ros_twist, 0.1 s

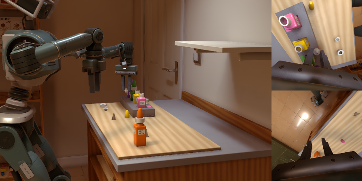R 333 -346 1063, 1 0 -100, 45 89 0, 33. L 489 87 989, 0 0 -100, -91 41 0, 23. Base. Camera 358 -1782 1320, 9 98 -18, 100 -10 0

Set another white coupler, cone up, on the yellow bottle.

right_twist: {linear: {x: 0.000, y: 0.000, z: 0.000}, angular: {x: 0.00, y: 0.00, z: 0.00}}
right_gripper: {position: 0.033}
left_twist: {linear: {x: 0.150, y: -0.062, z: 0.076}, angular: {x: 0.00, y: 0.00, z: 0.00}}
left_gripper: {position: 0.018}
cmd_vel: {linear: {x: 0.000, y: 0.000}, angular: {z: 0.00}}
